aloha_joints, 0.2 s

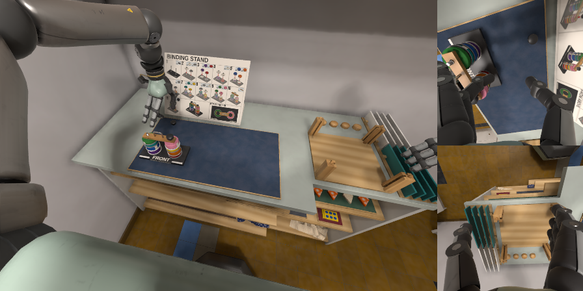R joints -20 129 12 96 -73 35 23, 473 -504 240, 0 0 -100, 0 100 0, 126, tips 0 -75 145, 23 74 147, 0 74 147, -23 74 147. L joints 121 32 -136 75 -70 33 -72, 628 334 160, -1 -1 -100, 94 -33 0, 51, tips 0 35 145, 23 -99 132, 0 -34 146, -23 -103 129. Torso joints 673. Base. Head 12 50. Camera 130 14 595, 63 13 -77, 20 -98 0
[2.112, 0.562, -2.370, 1.302, -1.215, 0.568, -1.254, 0.41, 0.000, 0.035, 0.145, 0.023, -0.099, 0.132, 0.000, -0.034, 0.146, -0.023, -0.103, 0.129, -0.349, 2.256, 0.216, 1.681, -1.268, 0.608, 0.404, 1.00, 0.000, -0.075, 0.145, 0.023, 0.074, 0.147, 0.000, 0.074, 0.147, -0.023, 0.074, 0.147, 0.673, 0.000, 0.000, 0.000, 0.201, 0.873]

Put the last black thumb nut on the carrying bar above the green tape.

[1.965, 0.495, -2.345, 1.057, -1.218, 0.581, -1.372, 0.41, 0.000, 0.036, 0.145, 0.023, -0.102, 0.130, 0.000, -0.034, 0.146, -0.023, -0.103, 0.129, -0.350, 2.255, 0.216, 1.681, -1.268, 0.607, 0.404, 1.00, 0.000, -0.075, 0.145, 0.023, 0.074, 0.147, 0.000, 0.074, 0.147, -0.023, 0.074, 0.147, 0.674, 0.000, 0.000, 0.000, 0.199, 0.873]
